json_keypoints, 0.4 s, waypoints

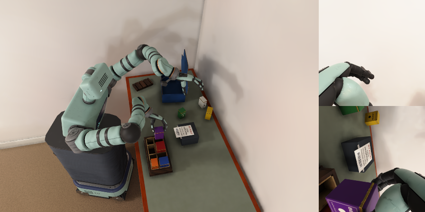R 495 -21 918, 19 -58 -79, 94 33 -2, 47, tips 13 9 105, 19 69 105, 5 69 105. L 660 40 1207, 47 -17 -87, -88 -11 -45, 75, tips 13 4 105, 20 -83 106, 6 -82 105. Base. Camera 609 -734 1956, -10 65 -75, 99 15 0
{"right": {"points": [472.3, 48.9, 1013.5, 463.1, -31.5, 918.8, 526.4, -9.5, 917.6], "thumb": [13.0, 9.4, 104.8], "index": [19.3, 68.9, 105.5], "middle": [5.4, 68.9, 105.3]}, "left": {"points": [604.4, 60.4, 1311.5, 618.4, 35.3, 1185.8, 702.1, 45.4, 1228.8], "thumb": [12.7, 4.4, 104.7], "index": [20.2, -83.1, 105.7], "middle": [5.8, -82.5, 105.5]}, "base": [0.0, 0.0, 0.000]}

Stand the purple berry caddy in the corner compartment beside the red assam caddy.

{"right": {"points": [470.9, 44.6, 986.1, 470.1, -32.5, 890.5, 518.9, -15.1, 890.1], "thumb": [14.0, 32.4, 100.8], "index": [18.4, 56.8, 104.3], "middle": [5.2, 57.7, 103.1]}, "left": {"points": [604.2, 60.3, 1311.6, 618.4, 35.2, 1186.0, 701.7, 45.3, 1228.7], "thumb": [12.8, 3.7, 104.6], "index": [20.2, -82.4, 105.7], "middle": [5.7, -82.7, 105.4]}, "base": [-0.1, -0.1, 0.000]}
